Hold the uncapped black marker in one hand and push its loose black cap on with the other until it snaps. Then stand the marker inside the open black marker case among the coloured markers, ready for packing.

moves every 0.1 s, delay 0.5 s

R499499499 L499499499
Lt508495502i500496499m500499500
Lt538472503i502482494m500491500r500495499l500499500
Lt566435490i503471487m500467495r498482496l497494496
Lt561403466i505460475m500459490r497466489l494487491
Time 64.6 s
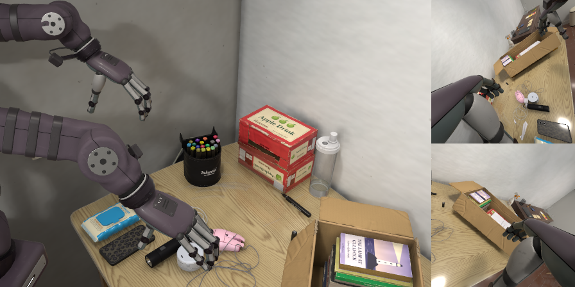C536 R485661386500600500598500483114t515476637i521609641m504609641r487610636l472611618e369592380 L443642477500600500402500517114t515524637i521391641m504391641r487390636l472389618e333588453

Lt517393447i504474482m500454478r496463483l489479483
Lt482421456m500474484r496473484l489479481
Li501492492m500487489r498486489l494490490
Lt484487494i501496496r499492493l498496496
Lt493503507i502507507m500528518r500512509l500501501
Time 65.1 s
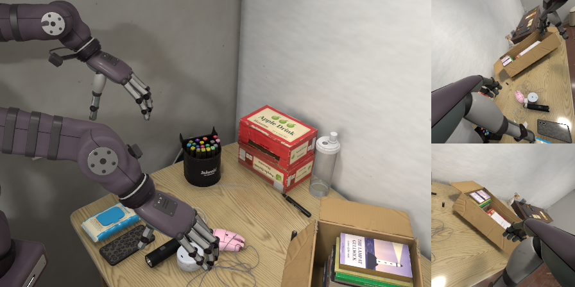C536 R485661386500600500598500483114t515476637i521609641m504609641r487610636l472611618e369592380 L443642477500600500402500517099t571481636i523367631m504368639r486377634l471388617e333588453

Lt490512515i502524520m501599521r504574525l502532516
Lt482520517i502530522m501631472r508624490l512585507
Lt476520512i502522514m501598428r508607437l517597464
Lt480514506i501512506m501536431r504551424l514563439
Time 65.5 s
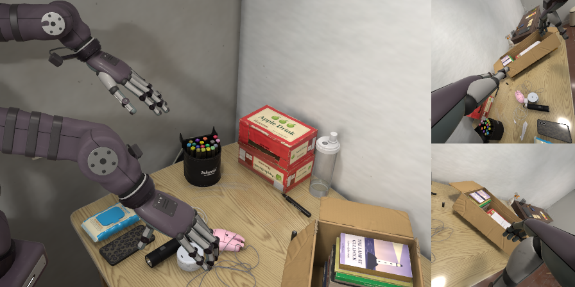C536 R485661386500600500598500483114t515476637i521609641m504609641r487610636l472611618e369592380 L443642477500600500402500517032t568386585i527343613m504333620r482343615l460370603e333588453

Lt488506502i500510505r501506455l507517452
Lt497503501m500499492
Lt500502500l501498494
Ll500498496
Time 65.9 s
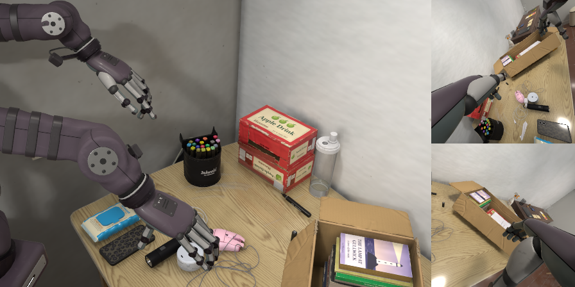C536 R485661386500600500598500483114t515476637i521609641m504609641r487610636l472611618e369592380 L443642477500600500402500517000t550400602i529369634m505456619r489447625l468433619e333588453

Ri501500500r500488501l500497502
Ri502500500m501500500r501451491l498472508
Ri502500500m502500500r502429464l501433494
Ri502500500m502500500r504441438l505425460
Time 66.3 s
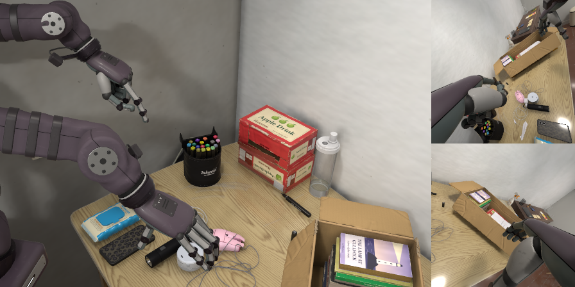C536 R485661386500600500598500483114t515476637i521609641m504609641r487610636l472611618e369592380 L443642477500600500402500517000t534410605i530382640m505469568r491471561l479471560e333588453

Rr502472451l507454439
Rl504488456
Rr501499492l502502480
Rt500501500i500499500m500499500r500500494l501502494
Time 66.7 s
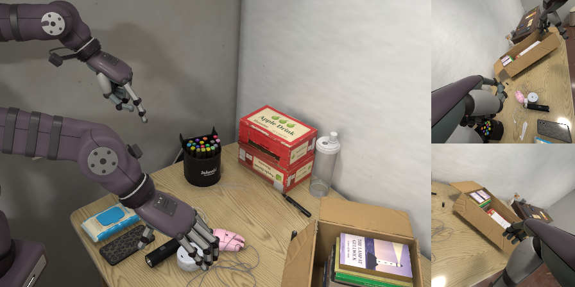C536 R485661386500600500598500483114t515476637i522609641m505609641r488576633l471592625e369592380 L443642477500600500402500517000t535411605i530382640m505469567r491471561l479469557e333588453

Rt500511502i500488500m500488500 L506504501500499500500
Rt500513502 L517511503500497499500
Rt500515502i500489500m500488500 L532520507500495499500
Ri500489500m500488500 L543527509501493498500
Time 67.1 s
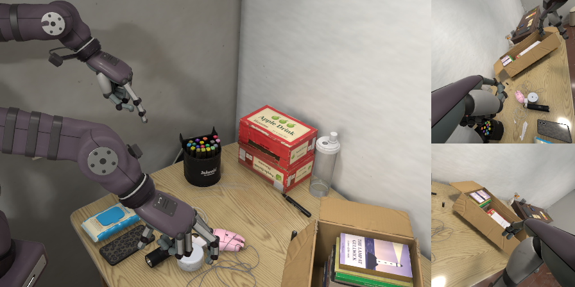C536 R485661386500600500598500483114t515475637i524609641m506609641r491532575l477531566e369592380 L443642477500600500402500517000t535411605i530382640m505469567r491471561l479469557e333588453

Ri500488500m500488500 L551531511501492498500
Ri500488500m500488500 L553533512501491498500
Rt500504498i500488500m500488500 L554533512501491498500
Rt500509499i500488500m500488500 L553534512501491497500
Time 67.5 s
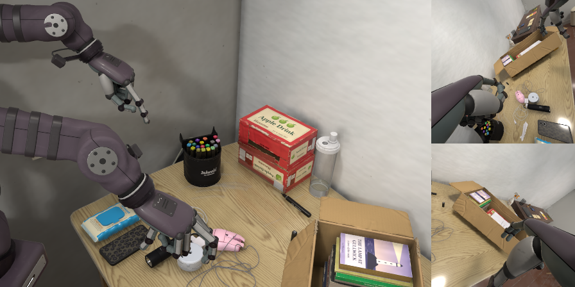C536 R485661386500600500598500483098t515485639i524598641m506598641r491532571l478532563e369592380 L447644478500600500401500515000t535411605i530382640m505469567r491471561l479469557e338586454

Rt500511500i500488500m500488500 L552535512501491497500
Rt500511500i500489500m500489500 L551536512501491497500
Rt500510500i500494500m500495500 L551538511501491497500
Rt500509500i500496500m500496500 L550539512501491497500
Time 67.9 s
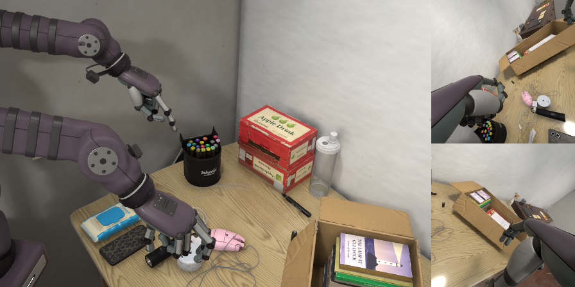C536 R485661386500600500598500483076t515493640i524584641m506584641r491532571l478532563e369592380 L465655483501600500400501506000t535411605i530382640m505469567r491471561l479469557e356582457

Rt500508500 L549540511501491497500
Rt500499499i500497499m500498499 L548541511501491497500
Rt500509499i499493498m500493498r500501497l500500498 L547543511501491497500
Rt500501500i500501500m501500500r500500499l500499500 L546543510501491496500
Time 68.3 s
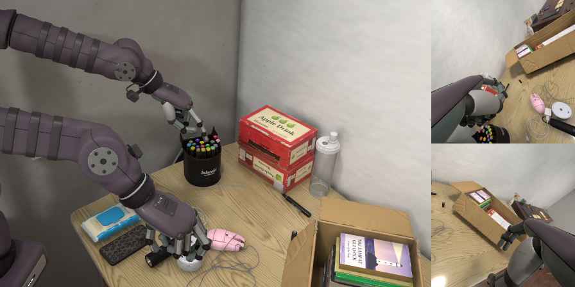C536 R486661386500600500598500483048t515506640i524569641m506569641r491532571l478532563e369592380 L484668487503600501400503495000t535411605i530382640m505469567r491471561l479469557e376583461

Rt500499501i500502501m500502501 L545545510501491497500
Rt500499500i500503501m500503501l500500501 L544544510501491497500
Rt500502500i500501500m500501500r500500501 L544544511501492497500
L544543511501492497500
